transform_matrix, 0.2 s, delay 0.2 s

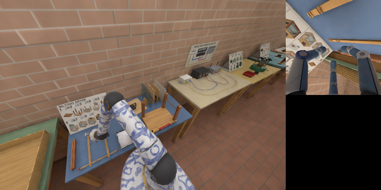R 544 317 823, 57 42 -71, -62 78 -3, 46, tips 0 -31 147, 27 15 147, -27 15 147. Base. Camera 14 112 1617, 66 -35 -67, -47 -88 0
matrix: -0.544 -0.619 0.566 0.544 -0.459 0.784 0.417 0.317 -0.702 -0.033 -0.711 0.823; gripper: 0.046; thumb: 0.000 -0.031 0.147; index: 0.027 0.015 0.147; middle: -0.027 0.015 0.147
base: 0.000 0.000 0.000

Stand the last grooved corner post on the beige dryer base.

matrix: -0.363 -0.694 0.621 0.544 -0.767 0.601 0.223 0.380 -0.528 -0.396 -0.751 0.813; middle: -0.027 0.016 0.147
